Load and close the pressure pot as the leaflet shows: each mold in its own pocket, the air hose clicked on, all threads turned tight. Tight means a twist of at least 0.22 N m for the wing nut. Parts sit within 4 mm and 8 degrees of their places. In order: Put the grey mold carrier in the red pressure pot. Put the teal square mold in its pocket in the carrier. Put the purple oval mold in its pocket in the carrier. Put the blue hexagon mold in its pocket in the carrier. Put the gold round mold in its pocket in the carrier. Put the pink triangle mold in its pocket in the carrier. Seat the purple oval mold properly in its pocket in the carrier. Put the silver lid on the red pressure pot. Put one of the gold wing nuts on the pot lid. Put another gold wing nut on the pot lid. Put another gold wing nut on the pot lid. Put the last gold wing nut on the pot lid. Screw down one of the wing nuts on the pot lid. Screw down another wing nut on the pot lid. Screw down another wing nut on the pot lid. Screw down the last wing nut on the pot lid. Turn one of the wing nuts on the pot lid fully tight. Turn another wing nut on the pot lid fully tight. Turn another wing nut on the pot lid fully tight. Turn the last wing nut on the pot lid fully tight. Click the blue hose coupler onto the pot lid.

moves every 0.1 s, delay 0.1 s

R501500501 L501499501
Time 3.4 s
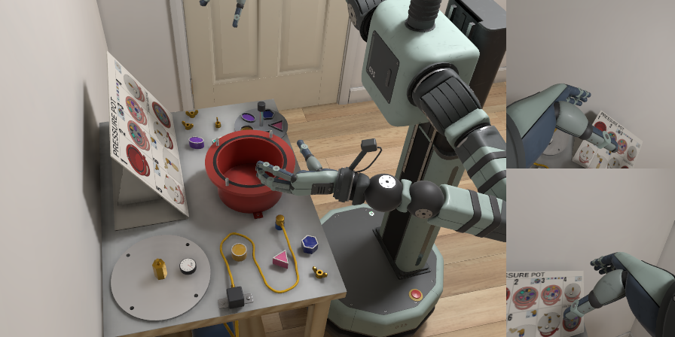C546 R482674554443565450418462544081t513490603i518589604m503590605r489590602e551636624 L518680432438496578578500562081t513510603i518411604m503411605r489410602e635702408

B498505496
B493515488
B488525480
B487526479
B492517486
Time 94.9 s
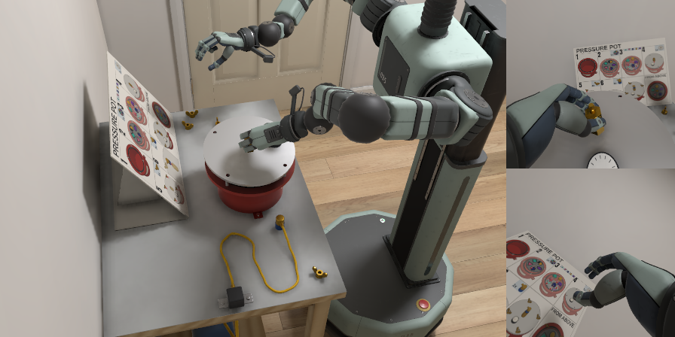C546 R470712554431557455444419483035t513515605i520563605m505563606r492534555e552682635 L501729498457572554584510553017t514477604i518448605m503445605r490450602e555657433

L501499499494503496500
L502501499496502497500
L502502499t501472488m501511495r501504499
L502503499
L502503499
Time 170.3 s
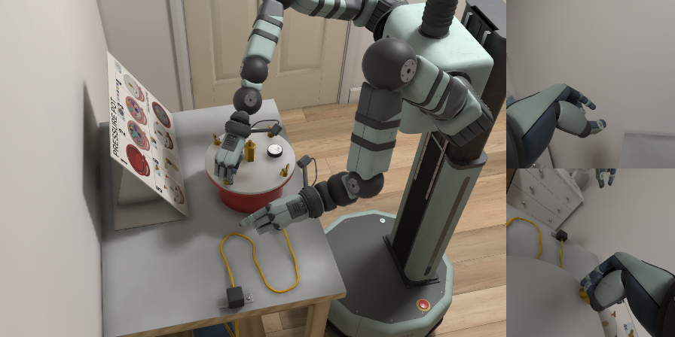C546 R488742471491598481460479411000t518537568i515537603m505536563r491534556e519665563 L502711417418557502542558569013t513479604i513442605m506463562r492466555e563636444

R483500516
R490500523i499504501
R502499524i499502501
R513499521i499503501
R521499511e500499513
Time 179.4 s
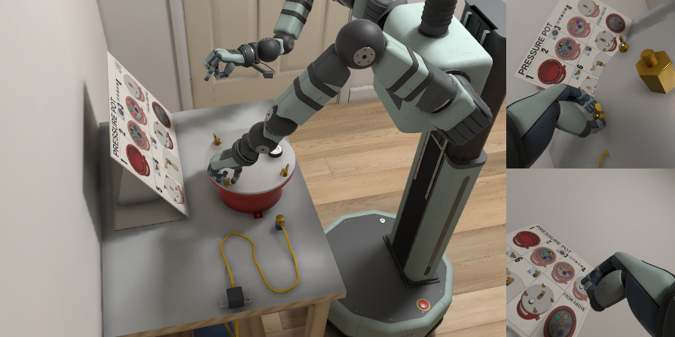C546 R471726554432557455444419483000t518537568i514540605m505536563r491534556e547687631 L487743476500600500595500469020t513477604i520444605m505444605r492466556e555640466

L501499499500519500500t500497500i500504500
L502499500500519500500t500495499i500503499m500502499r500500499
L502500500500519500500t501483494i499509497m500507497r500500498
L503500501501519500500t501480492i499511496m500508496r500500497
L503499501501519500500t501479491i499513495m500508496
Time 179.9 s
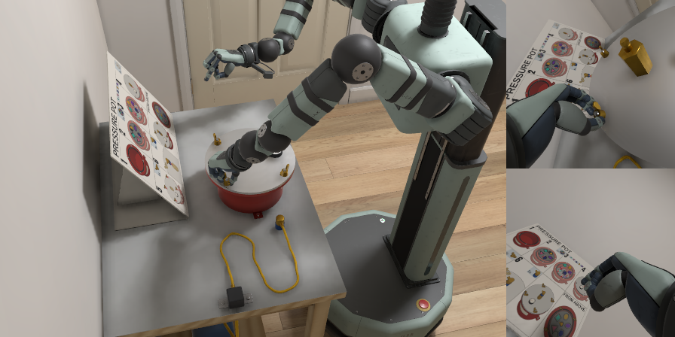C546 R471726554432557455444419483000t518537568i514540605m505536563r491534556e547687631 L487743475500600500579500439013t514473604i519445605m505451603r492466555e553644459

L502499501500519499500t501478490i499515495r500500498
L503499502500519499500t500476489i498516494m499507496r500500498
L503499502500520500500t500474488i498518494m499508496r500500498
L503499502500520500500t499473487i498519493r500500498
L503499502500519500500t498472487i499520493m499509496r500500498
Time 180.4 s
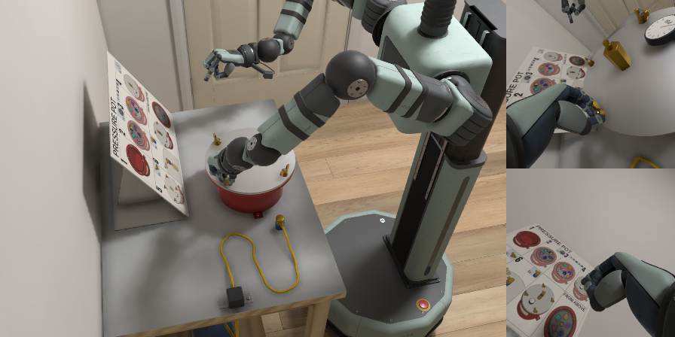C546 R471726554432557455444419483000t518537568i514540605m505536563r491534556e547687631 L487743475500600500555500416010t517472603i518445605m505453602r492466551e550649455

L504499502501515499500t497474488i500518494m500508497r500500498
L504500502501510499500t495477490i501517495m500506498r500500498
L504500503500508500500t498480492i500516495m500500501r500499498
L504500503500507500500t497485495i500514496m500497502
L504500503500508499500t496490497i500512497m500495503
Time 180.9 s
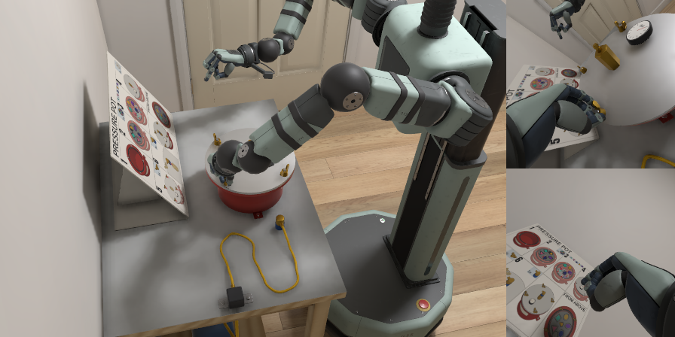C546 R471726554432557455444419483000t518537568i514540605m505536563r491534556e547687631 L486743475499600500537500407006t518471604i518444606m504460600r492466548e548654452

L504500503500508499500t495492498i501510498m501494503r500499499
L505500502500507499500t495494498i501509498m501494503
L505500502500506499500t494495499r500499500
L506501501500506499500t494496499i502508499m500497502r500500502
L506501501500506499500t493496499i502507499
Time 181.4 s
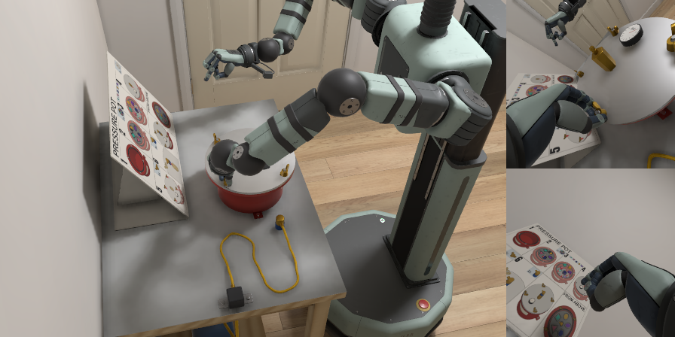C546 R470726554432557455444419483000t518537568i514540605m505536563r491534556e547687631 L486743475499600500527500404012t520474605i518444606m505454603r492464547e547657451

L506501501500507499500t493496499m500498501r500501503
L506501501500507499500t493497499r500501503
L506501500500506499500
L506501500500506499500i502506498m500499500r500500502
L506501500500507499500
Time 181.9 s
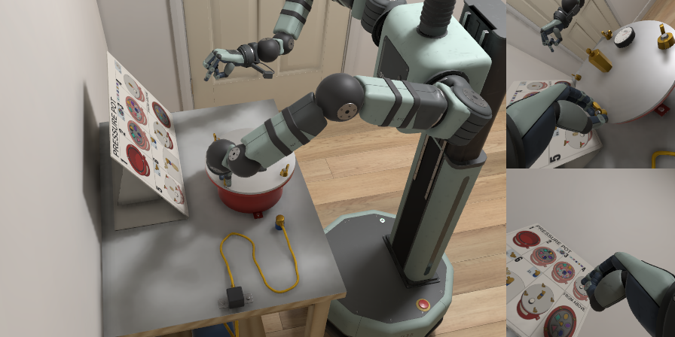C546 R470726554432557455444419483000t518537568i514540605m505536563r491534556e547687631 L486743476499600499518500402014t521475605i518445606m505451605r492466551e546659451

L506501500500507499500t492495499m500501500
L506501500500507499500t493491498i501508498m500502499r500500499
L507501500500507499500t493486496i501511497m500504498r500500498
L507501500500506499500t493486496m500504498
R502499499 L507501500500506498500t493487496r500500498
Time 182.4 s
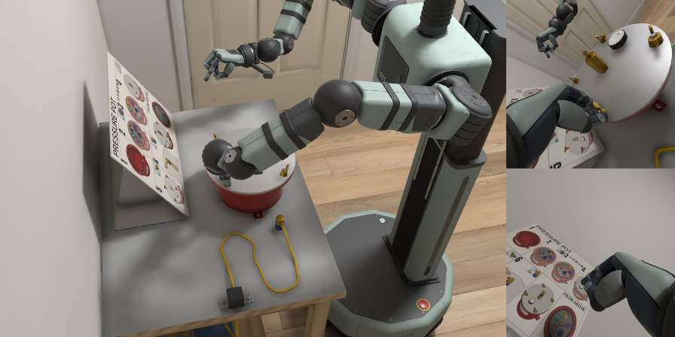C546 R471726554432557455444419483000t518537568i514540605m505536563r491534556e547687631 L486743476498600499508500400011t521473604i517444606m505454603r492465551e546662450

L507500501500507498500t492489497i501510498m500501500r500500498
L507501501500507499500t492490498m500499501
L507501500500507499500t492492498i502509498m500498501r500499498
L507501500500506499500t491494498i502508498m500498501
L507501500500506499500t491495499m500498501r500499500
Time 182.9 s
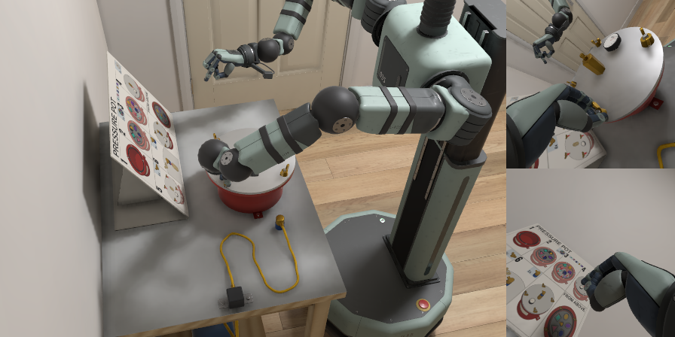C546 R471726554432557455444419483000t518537568i514540605m505536563r491534556e547687631 L486743476499600500500500400011t522473605i517444606m505454604r492465548e545665449

L507501500500506499500t491496499i503508499m500498501r500500502
L507501500500506499500t491496499i503507499m500498501r500501503
L503499499500498500500
Lr500501502
L504499499500499500500
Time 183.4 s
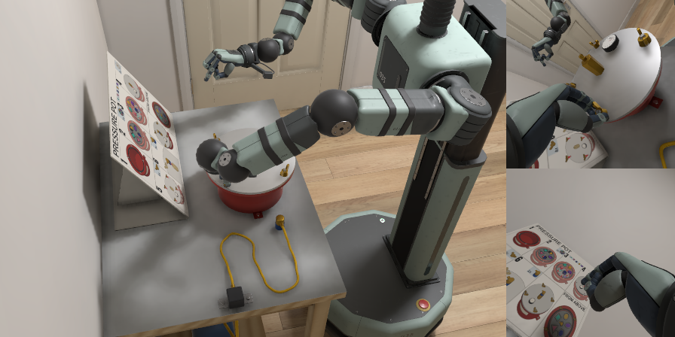C546 R471726554432557455444419483000t518537568i514540605m505536563r491534556e547687631 L486743476498600500498500400013t523474605i518444607m505452605r492465551e545667448

hold
hold
Lt490497499r500500501
Lm500499500e502500494
Lr500500501e503497489
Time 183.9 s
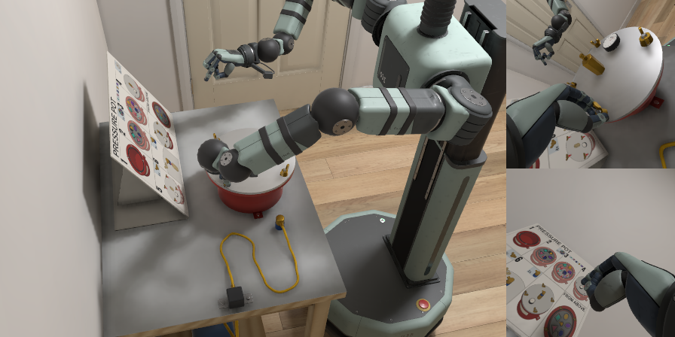C546 R471726554432557455444419483000t518537568i514540605m505536563r491534556e547687631 L486743476498600500498500400013t523474604i518444607m505452605r492466552e545666448

Lt490497500i502506499r500500501e504497489
Li502505499m500498500e503499490
Lt490496499i502506498m500501500e503500491
Lt490496499m500501500e502502491
Lt490497499i502505498m500499500e502503492
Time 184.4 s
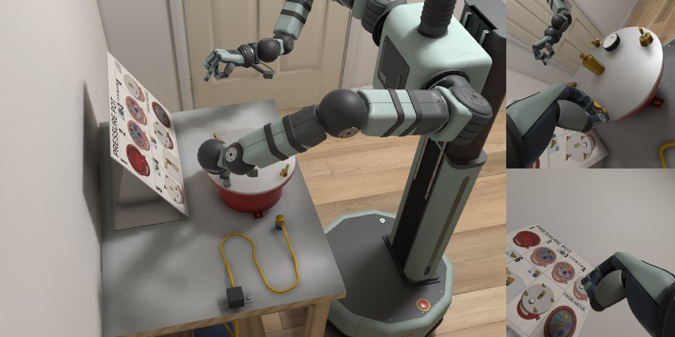C546 R471726554432557455444419483000t518537568i514540605m505536563r491534556e547687631 L486743476498600500499500400014t523474605i518444606m505451605r492466553e547663443

L504499499500500499500t493497500i501505499e502504492
L507500498500486498500t493499500i501504499m500497500r500500501e507495486
L509501497500468498500t492503500i501500499m500494500r500500502e513486480
L509501497500471498500t492506499i501497499m500492500
Lt494506500
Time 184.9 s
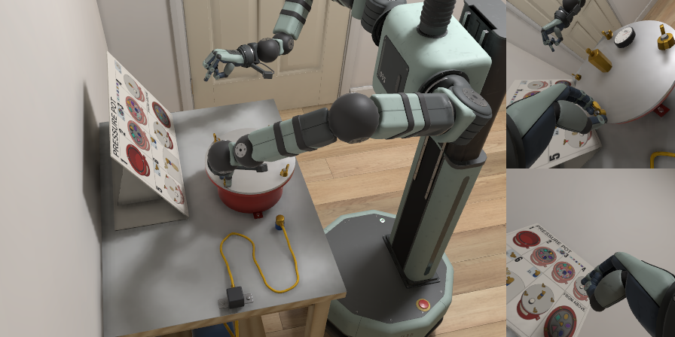C546 R470726554432557455444419483000t518537568i514540605m505536563r491534556e547687631 L487743475499600500526500404018t517475605i518443606m505446605r492466554e551660436

L505501499500497499500i502499500
L504500501i502500500m500498500
L505490502500499499500
L507478504500498499500i502501500
L512464512500492499500
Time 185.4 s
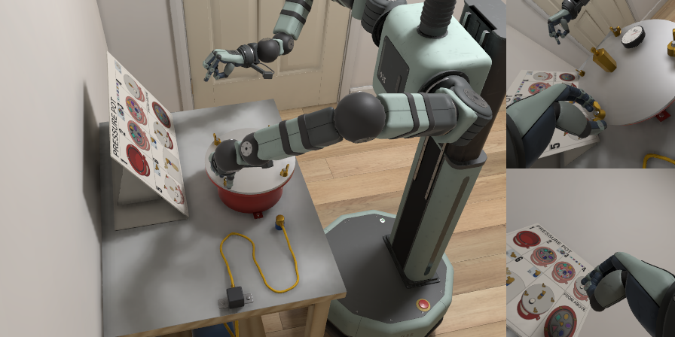C546 R470726554432557455444419483000t518537568i514540605m505536563r491534556e547687631 L487741475500600500533500405028t513481605i519438606m505441605r492466555e553657434

L518454521500484500500i502503499
L523457533500476500500i500501500
L527467541500472499500
L530481546500470499500i499500500
L532492548500469500500
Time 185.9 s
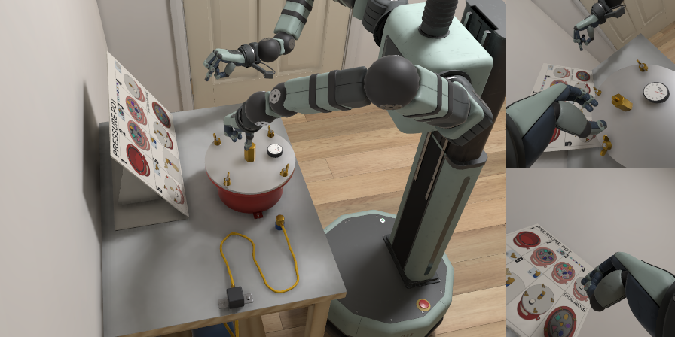C546 R471726554431557455444419483000t518537568i514540605m505536563r491534556e547687631 L498722490501600500564500423027t513481605i521441605m505441605r492466555e564640436

L533505548500468500500
L532515546500469500500
L528524541500473500500
L522529533501477501500
L515528521501484501500
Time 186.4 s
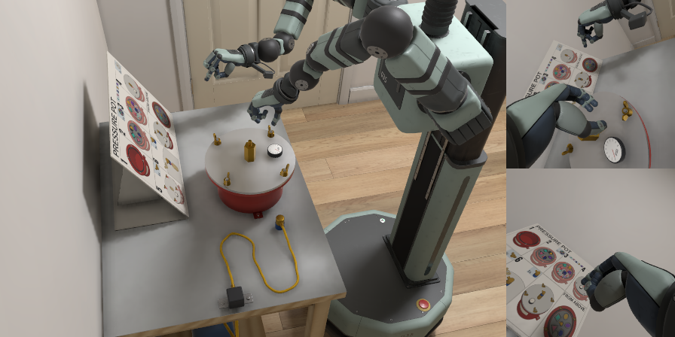C546 R471726554432557455444419483000t518537568i514540605m505536563r491534556e547687631 L513729514500600500594500466027t513481605i520441605m505441605r492466555e564630460

L508524510501492500500
L504514502
L502506499500499500500
hold
L501499500500500500500
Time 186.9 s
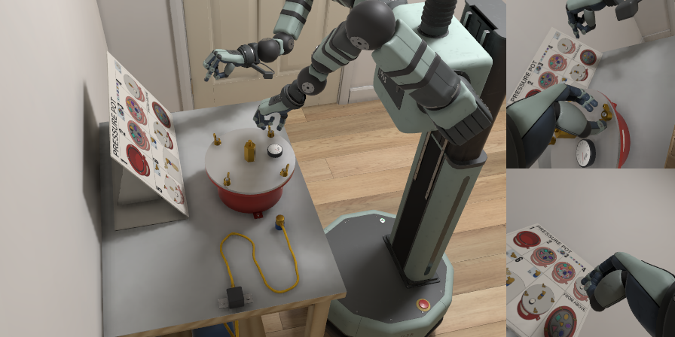C546 R471726554432557455444419483000t518537568i514540605m505536563r491534556e546687631 L516738518500600501597500476027t513481605i520441605m505441605r492466555e560635473

L501499500
L500504500500499500500
L500511500500498500500
L500514501500498500500e490513505
L500514500
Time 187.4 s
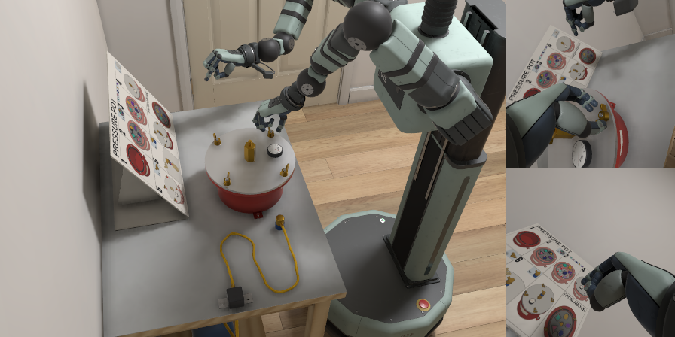C546 R471726554432557455444419483000t518537568i514540605m505536563r491534556e547687631 L515741519500600501598500478027t513481605i520441605m505441605r492466555e559636475

L501509499
hold
hold
hold
L501499500500507500500t500498499
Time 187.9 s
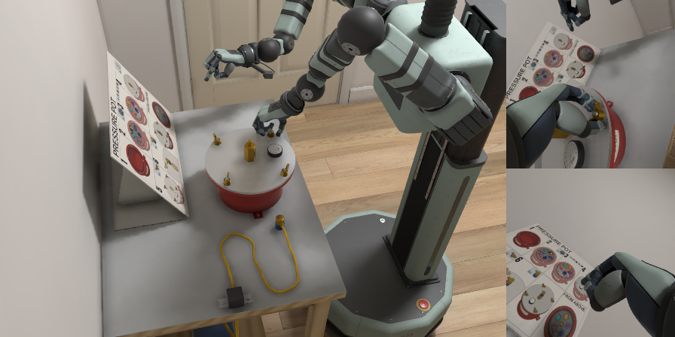C546 R471726554432557455444419483000t518537568i514540605m505536563r491534556e547687631 L515744519500600501598500478027t513481605i520441605m505441605r492466555e556639476

L501499500500515500500t500495499i500504500m500504500
L501500499501519500500t500495500
L501500499501519500500i500504500m500504500
L501499499500519501500t500497500i500504500m500504500
L502499500500519501500t500501500i500501500m500499500
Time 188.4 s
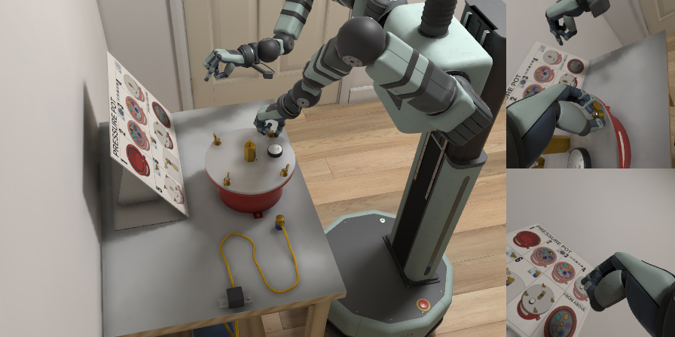C546 R471726554432557455444419483000t518537568i514540605m505536563r491534556e547687631 L515744519500600501588500453019t513476604i520444605m505445605r492466555e555640468

L502499500500519500500t501487496i499507498m500505498r500500499
L502500500500519499500t502477491i498513496m500510496r500500498
L503499500500520500500t503469485i498518493m499514493
L503499501501520500500t503468483i498520492m499511494r500500498
L503499501501519500500t503468482i498521491m499511494r500500498
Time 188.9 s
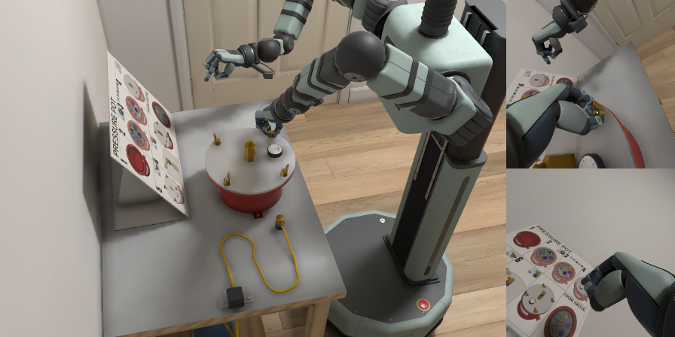C546 R471726554432557455444419483000t518537568i514540605m505536563r491534556e547687631 L515744519500600500567500426011t515471603i519445605m505452602r492466553e554642459

L503499502500519500500t503465480i497524490m500513494r500500498
L503499503500520500500t501469483i497523491m500505499r500500498
L504499503500520499500t499473486i497519493m500497503r500500498
L505499503500516499500t497479490i497515495m500491505r500500498
L506499503500511499500t495487495i496511497m500494503r500500498
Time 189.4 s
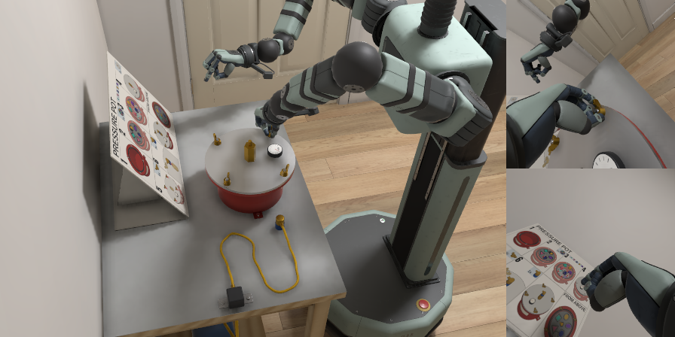C546 R470726554432557455444419483000t518537568i514540605m505536563r491534556e547687631 L514744518500600500540500409005t516470603i521445605m505460600r492466550e553645455

L504499503501508500500t495493498i499509498m500494503r500499498
L504499503501507499500t494497499i500508498m500493503
L505500502500507499500t494498499i500506498m501492503r500499499
L505500502499508499500t497494499i500507499m501495503
L505500501500513500500t498491498i501508499m501498502
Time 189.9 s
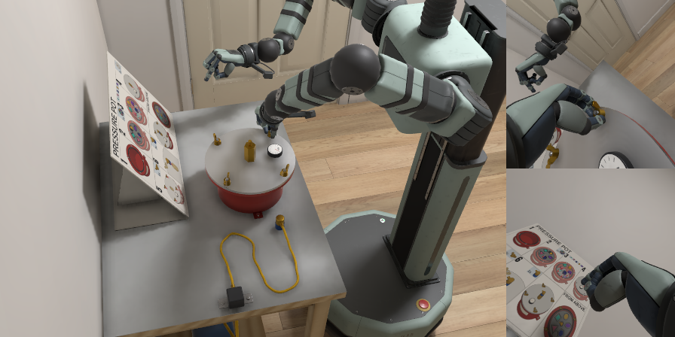C546 R471726554432557455444419483000t518537568i514540605m505536563r491534556e547687631 L514744519500600501529501404012t516473604i519445605m505454602r492465548e552646455

L505500500500516500500t498485496i500511498m500502500
L506500500500514499500t497482494i500513496m499505498
L506500501500510499500t495487496i501511497m500502499
L507500501500508499500t493491497i501510497m500499500
L507500501500507499500t492493498i502508498m500497501
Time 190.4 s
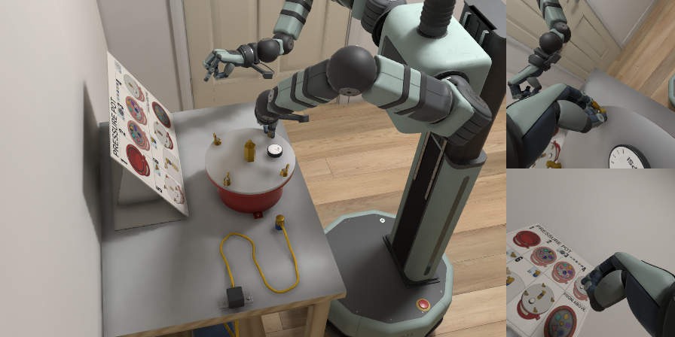C546 R470726554432557455444419483000t518537568i514540605m505536563r491534556e547687631 L514743519499600501510501400010t520473604i518445606m505455603r492464548e551647455

L507501500499507499500t491495498m500497501
L507501500499507499500t491495499i502507499r500500501
L507500500500507499500t491496499m500498501r500501502
L507500499500507499500t490493498i502507498m500500501
L507501499500507499500t491493498
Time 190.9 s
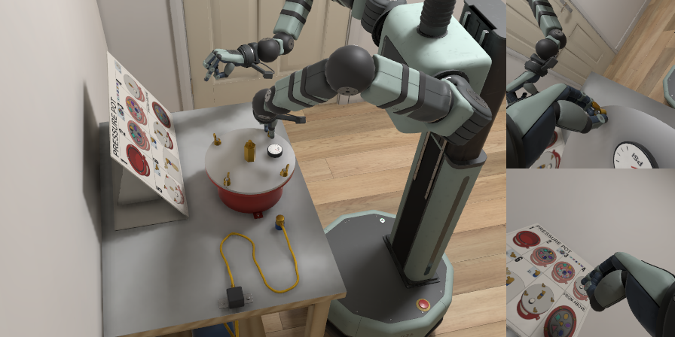C546 R470726554432557455444419483000t518537568i514540605m505536563r491534556e547687631 L514743520499600501501501400014t520474605i518445606m505451604r492465549e551648456

L507501499499507499500t491495498i502506498m500499500r500500501
L507501499499507498500t491496499i502506499r500500501
L507500499500507498500r500500502
L507500499500507499500t490492498i502508498m500501500r500500501
L507501499500507499500t493488496i501510497m500503499r500500499
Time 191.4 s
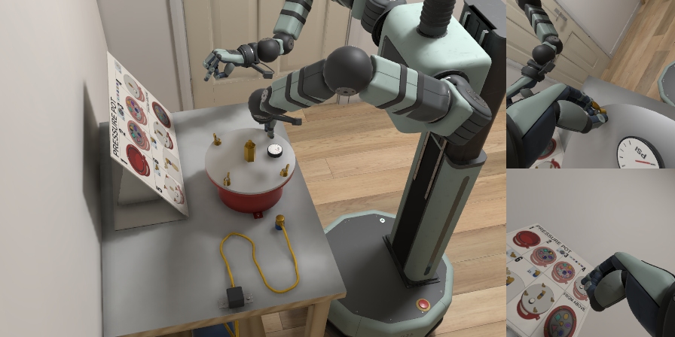C546 R470726554432557455444419483000t518537568i514540605m505536563r491534556e547687631 L514743520500600501492501400014t521474605i518444606m505450604r492465551e550649457

L507501499499507499500t493489497r500500498
L502499499500500500500t493491498i502509498
Lt492491498r500499498
hold
Lr500499498
